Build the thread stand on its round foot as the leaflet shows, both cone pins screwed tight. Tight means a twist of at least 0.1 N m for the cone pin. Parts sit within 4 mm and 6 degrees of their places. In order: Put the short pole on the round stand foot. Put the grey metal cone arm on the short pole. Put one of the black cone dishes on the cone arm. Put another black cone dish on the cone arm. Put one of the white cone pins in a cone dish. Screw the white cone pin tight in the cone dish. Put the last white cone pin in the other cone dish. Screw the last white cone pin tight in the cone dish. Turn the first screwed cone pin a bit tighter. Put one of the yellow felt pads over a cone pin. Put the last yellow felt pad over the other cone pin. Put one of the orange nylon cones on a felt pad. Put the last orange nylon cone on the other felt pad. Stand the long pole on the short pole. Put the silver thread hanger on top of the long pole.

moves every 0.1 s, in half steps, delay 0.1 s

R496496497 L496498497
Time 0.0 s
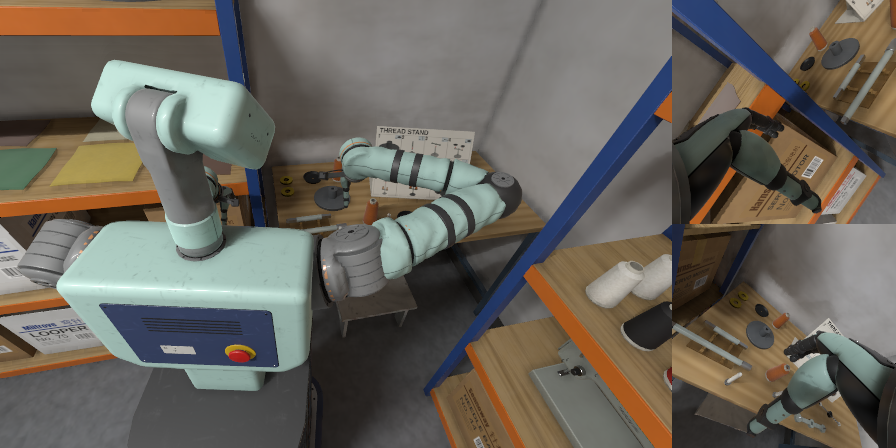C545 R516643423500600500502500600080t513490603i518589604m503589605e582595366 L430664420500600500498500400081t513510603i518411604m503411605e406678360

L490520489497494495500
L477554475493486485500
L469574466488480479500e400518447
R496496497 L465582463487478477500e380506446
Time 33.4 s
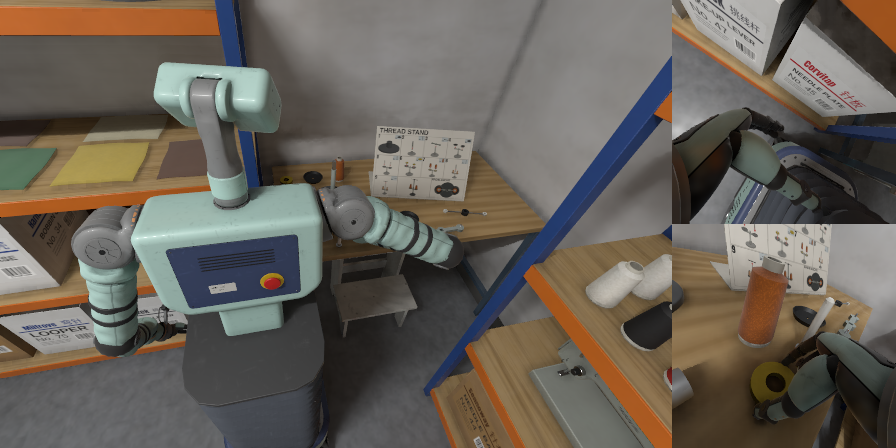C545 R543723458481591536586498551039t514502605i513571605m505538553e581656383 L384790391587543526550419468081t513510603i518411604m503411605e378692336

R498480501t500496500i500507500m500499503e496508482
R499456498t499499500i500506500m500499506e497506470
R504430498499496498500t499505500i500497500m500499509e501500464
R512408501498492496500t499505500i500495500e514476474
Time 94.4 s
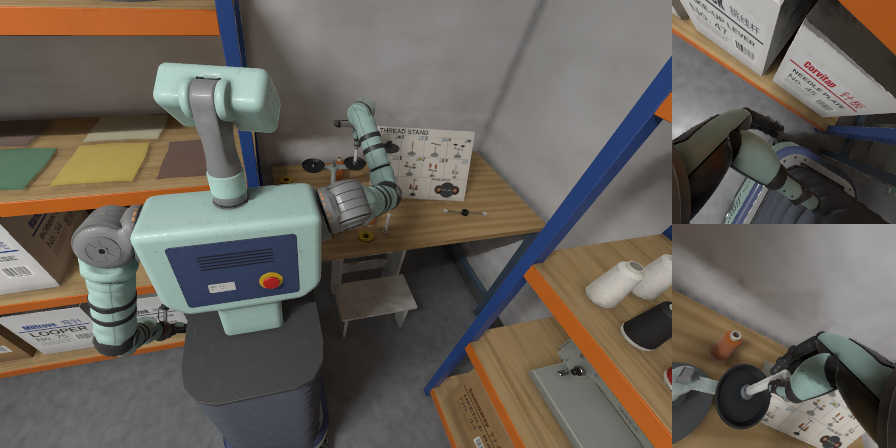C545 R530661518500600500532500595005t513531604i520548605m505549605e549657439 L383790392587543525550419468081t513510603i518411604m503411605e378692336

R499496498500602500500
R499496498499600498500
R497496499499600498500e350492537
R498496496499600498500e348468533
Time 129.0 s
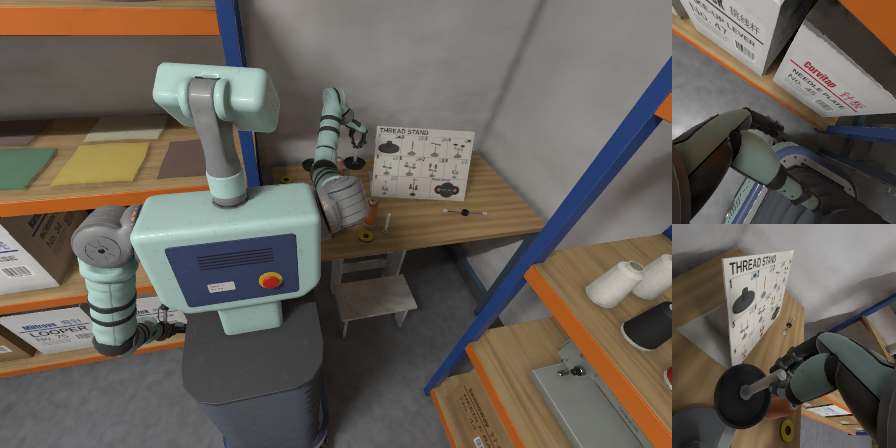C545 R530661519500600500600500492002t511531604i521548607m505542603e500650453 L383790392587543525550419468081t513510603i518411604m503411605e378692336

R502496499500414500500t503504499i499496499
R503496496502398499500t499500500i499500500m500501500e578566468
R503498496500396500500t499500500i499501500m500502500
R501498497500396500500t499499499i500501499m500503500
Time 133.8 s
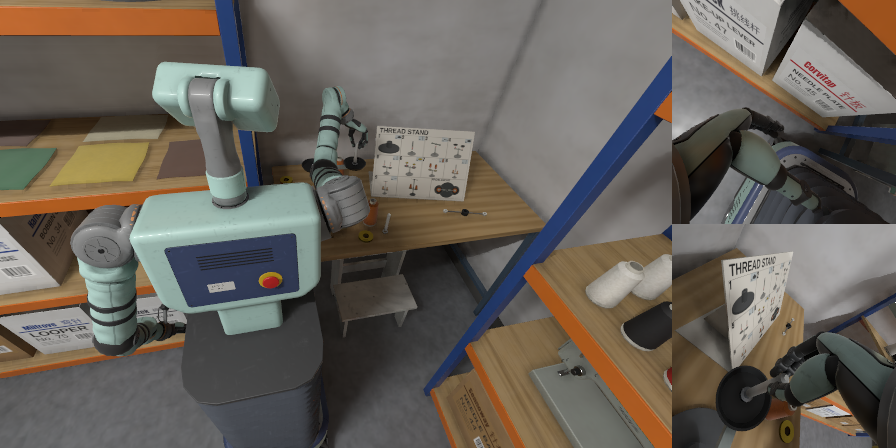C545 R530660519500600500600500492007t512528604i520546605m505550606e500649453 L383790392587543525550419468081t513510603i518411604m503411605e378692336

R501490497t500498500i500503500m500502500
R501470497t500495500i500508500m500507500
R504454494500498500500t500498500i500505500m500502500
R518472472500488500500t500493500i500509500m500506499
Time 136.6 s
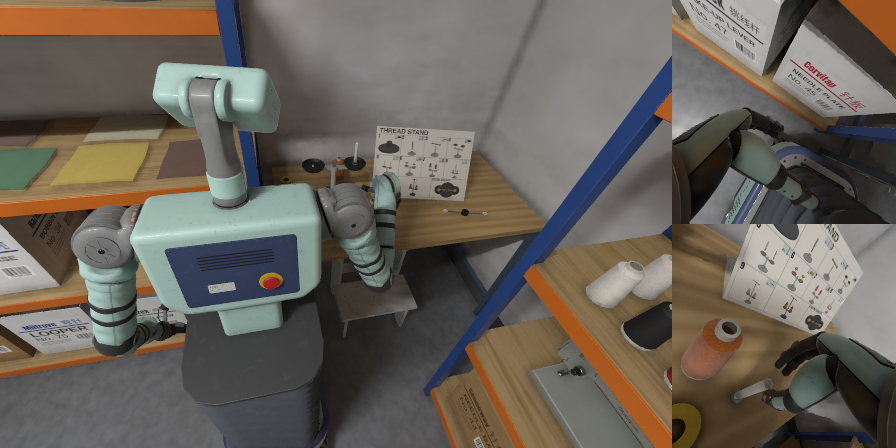C545 R562698466500600500565500576029t513519604i520560605m505560605e543691386 L383790392587543525550419468081t513510603i518411604m503411605e378692337

R500526500
R499524498
R499518498
R499512498
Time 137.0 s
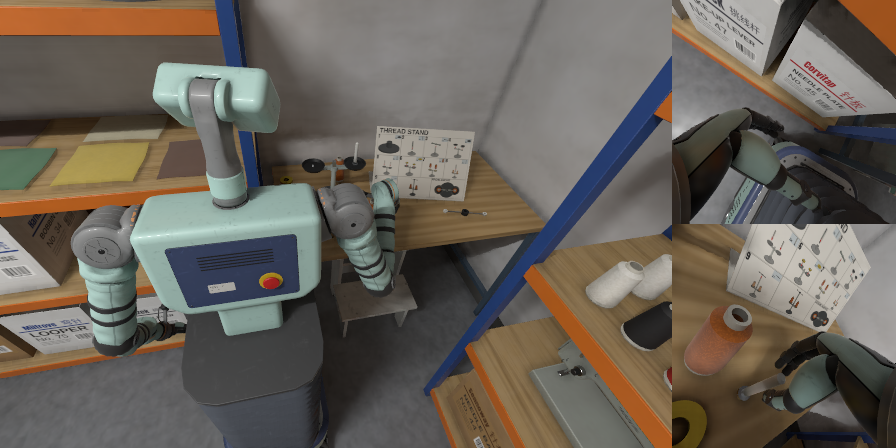C545 R562704466500600499565500576029t513519604i520560605m505560605e543691382 L383790392587543525550419468081t513510603i518411604m503411605e378692337

hold
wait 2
Rt500504500i500497500m500496500
hold
Rt500504500i500497500m500496500
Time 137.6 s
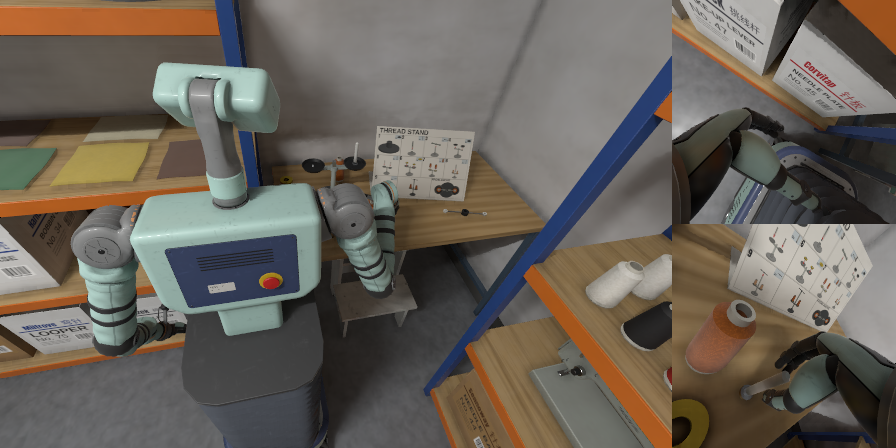C545 R562705466500600500565500576027t513519604i520559605m505559605e543691381 L383790392587543525550419468081t513510603i518411604m503411605e378692337

Rt500503500i500497500m500496500
Rt500503500i500497500m500496500
Rt500503500i500497500m500496500
Rt500503500i500497500m500496500
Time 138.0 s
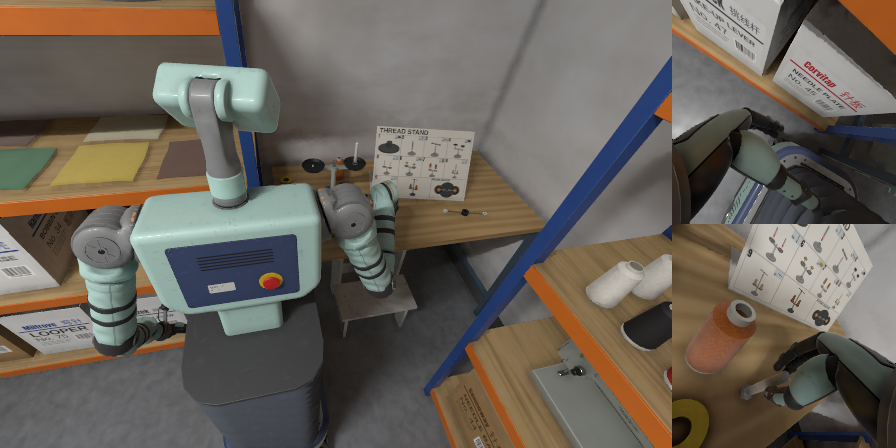C545 R562705466500600500565500576018t513524604i520555605m505554605e543691381 L383790392587543525550419468081t513510603i518411604m503411605e378692337

Rt499503500i500496500m500496500
Rt499503500m500496500
Rt500503500i500496500m500496500
Rt500504500i500496500m500496500
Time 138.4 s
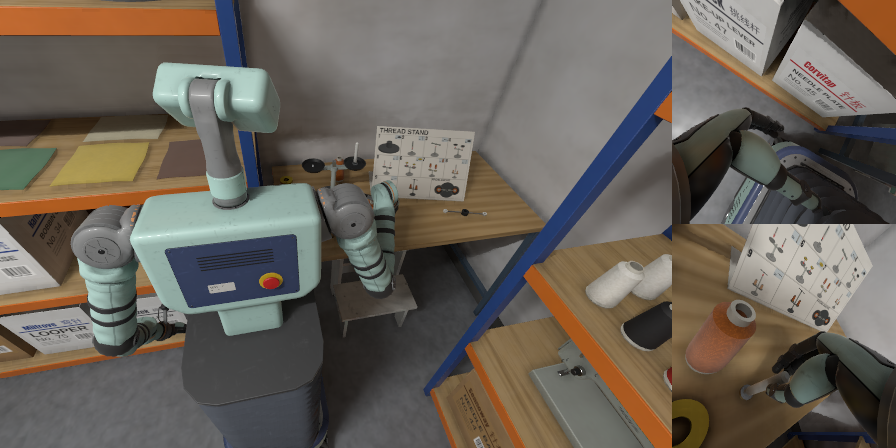C545 R562705466500600500565500576010t513527604i520551605m505549605e543691381 L383790392587543525550419468081t513510603i518411604m503411605e378692337

Rt500499500i500496500m500501500
Ri500496500
Rt500502499i500499500m500499499
Rt501507498m500496499
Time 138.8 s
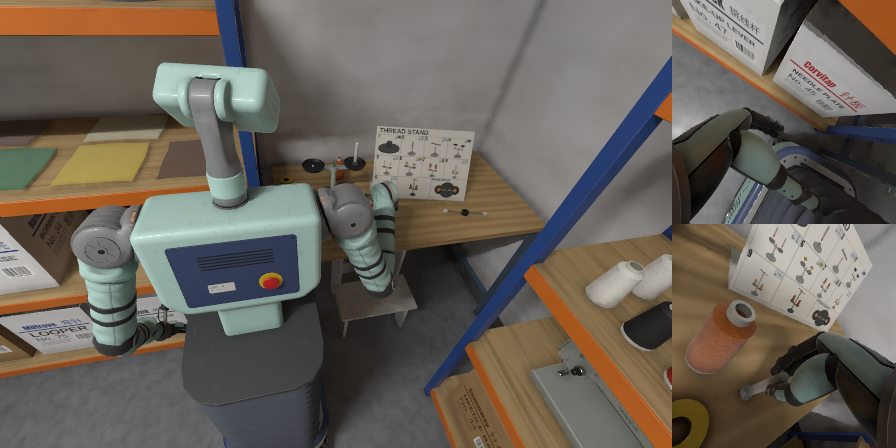C545 R562705466500600500565500576009t513527605i520548605m505549605e543691381 L383790392587543525550419468081t513510603i518411604m503411605e378692337

hold
Rt500505499
R500484500i499499499
R500460500i499498499
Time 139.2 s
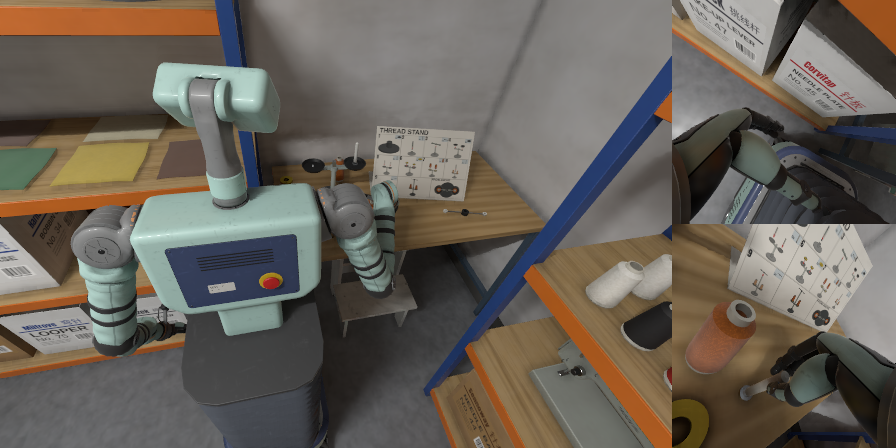C545 R562705466500600500565500576007t513528604i520548605m505548605e543691381 L383790392587543525550419468081t513510603i518411604m503411605e378692337

R498434501500496500500
R493414503500488500500e504494551
R487404506500482500500e503490567
R486398509498476501500t500505499e495488584
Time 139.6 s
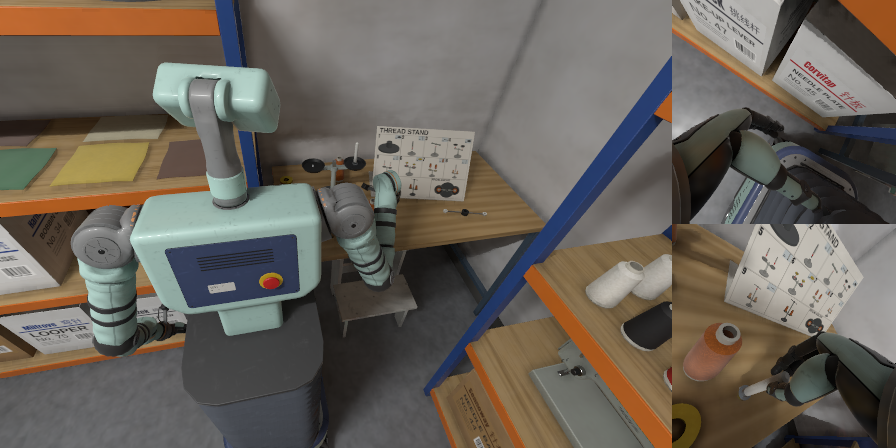C545 R561692467500600500562500579007t513528604i520548605m505548605e543691388 L383790392587543525550419468081t513510603i518411604m503411605e378692336

R483396510498474501500t500506499e492480596
R477398513500474500500e534458579
R470400521500472500500e608422542
R457410527500472500500m500496498e642390520
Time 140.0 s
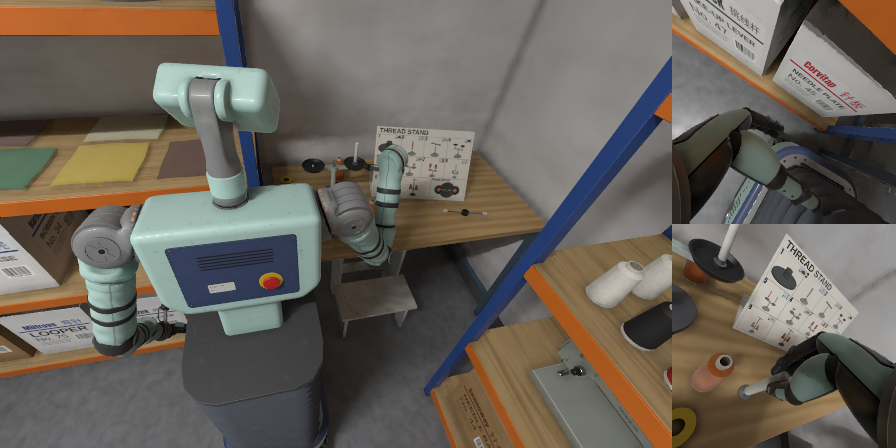C545 R557671469500600500546500589007t513529605i520548605m505548606e545686406 L383790392587543525550419468081t513510603i518411604m503411605e378692336

R443426529498472501500e617384525
R428440536498472501500e571396540
R418454542499472503500e536412549
R412466548500472504500e505438557
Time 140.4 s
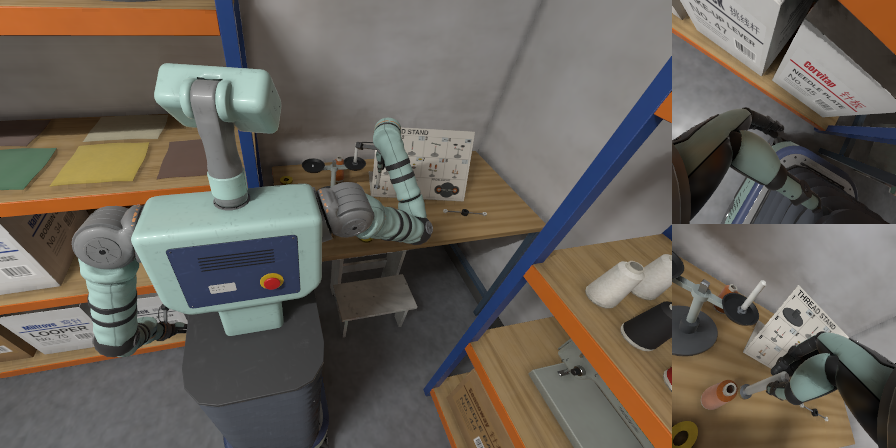C545 R545655477501600499527501596006t513529605i520548605m506547605e570662412 L383790392586543526550419468081t513510603i518411604m503411605e378692336

R410478548502474504500e473472565
R410486548501474502500e449498570
R410492548501472502500e434512571
R410494548501472502500e427516565
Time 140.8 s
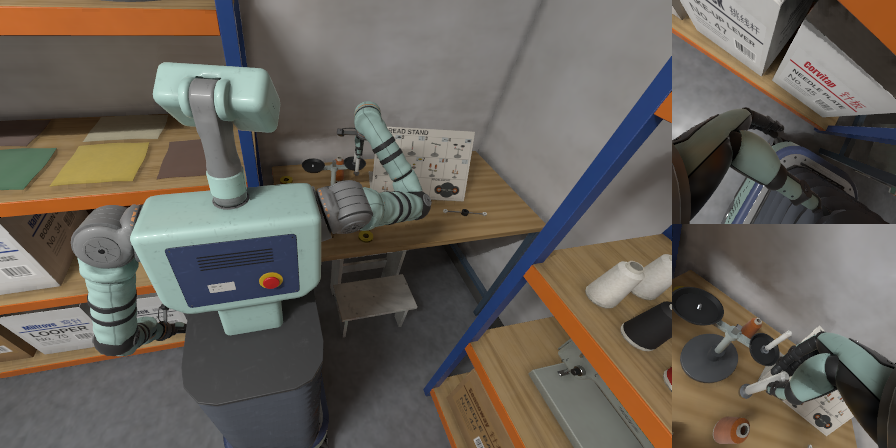C545 R527650488501600498507502600007t513529605i520548605m506547605e566653427 L383790392587543525550419468081t513510603i518411604m503411605e378692337

R408496549501472502500
R408496549501472502500
R410496548501472502500
R411496546503472501500e411510541
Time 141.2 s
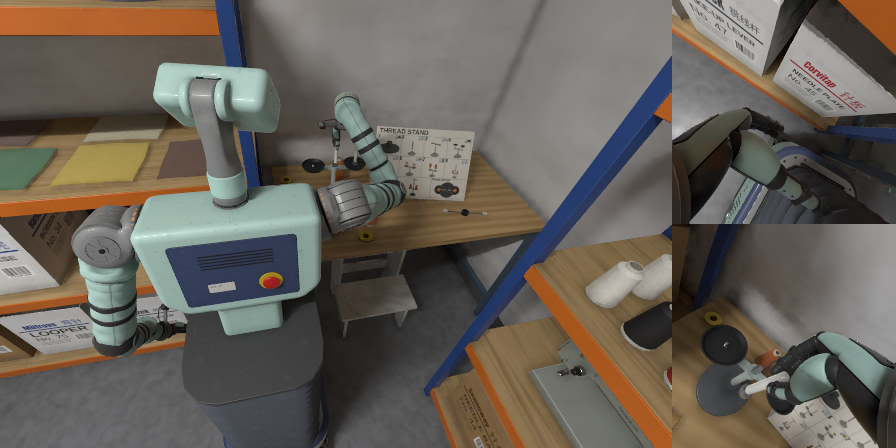C545 R507650500501600497486503599007t513529605i520548605m506547605e550655440 L383790392587543525550419468081t513510603i518411604m503411605e378692336

R420500542504476503500
R435506535501482502500
R456516523501488502500
R479526507
